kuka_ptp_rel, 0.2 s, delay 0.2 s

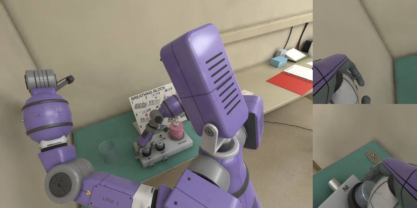R joints 84 51 -100 104 89 -36 -26, 412 -106 77, 0 -2 -100, 30 95 -1, 65, tips 15 7 125, 24 87 125, 6 87 125, -10 40 66. L joints 105 24 -46 66 51 -101 27, 598 176 485, 0 0 -100, -100 1 0, 12, tips 17 -28 106, 17 -66 108, 6 -43 74, -10 -41 66. Torso joints 529. Base. Camera -41 357 910, 48 -63 -61, -82 -56 -7

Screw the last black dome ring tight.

R: PTP_REL {A1 -0.53, A2 -6.07, A3 2.62, A4 -9.58, A5 6.72, A6 -14.58, A7 -21.98}
R: GRIP(65.7)
L: PTP_REL {A1 0.00, A2 0.04, A3 0.02, A4 0.11, A5 0.02, A6 -0.06, A7 0.04}
